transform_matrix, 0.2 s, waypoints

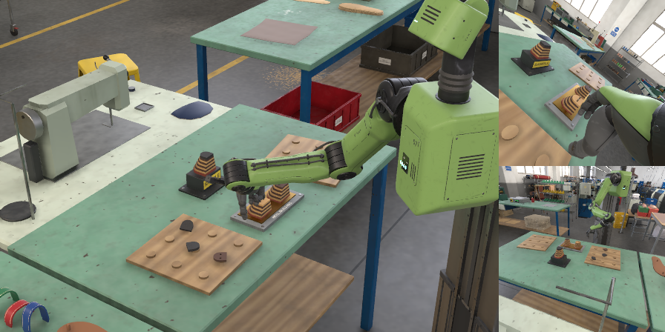R 341 -530 118, -6 -9 -99, -59 -80 11, 53, tips 15 13 125, 23 80 126, 6 81 125, -10 40 66. Base. Camera 777 1220 1283, -21 -84 -49, -97 25 -1
matrix: 0.804 -0.591 -0.062 0.341 -0.594 -0.799 -0.093 -0.530 0.006 0.111 -0.994 0.118; gripper: 0.053; thumb: 0.015 0.013 0.125; index: 0.023 0.080 0.126; middle: 0.006 0.081 0.125; ring: -0.010 0.040 0.066
base: 0.000 0.000 0.000

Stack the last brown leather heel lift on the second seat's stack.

matrix: 0.804 -0.591 -0.062 0.340 -0.594 -0.799 -0.093 -0.530 0.006 0.112 -0.994 0.118; thumb: 0.015 0.012 0.125; middle: 0.006 0.080 0.125
base: 0.001 0.000 0.102
